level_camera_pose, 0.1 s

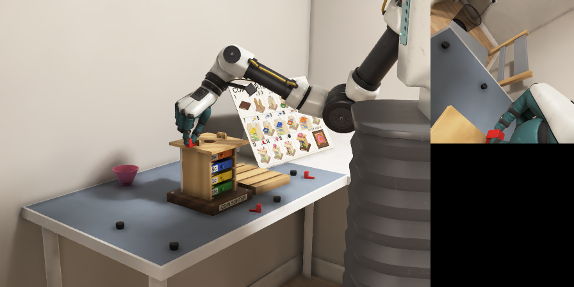R -69 324 1336, -24 95 19, -66 -2 -75, 2, tips 15 33 124, 16 56 126, 6 45 65, -10 41 57, -22 42 52. Base. Camera 516, 0 24 97, 100 1 0
R483581584476595519434498425002t500500500i500500500m500500500r500500500l500500500 B500500500

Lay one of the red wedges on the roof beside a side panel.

R483581584476595519434498425000t501507498i501492498m500499500
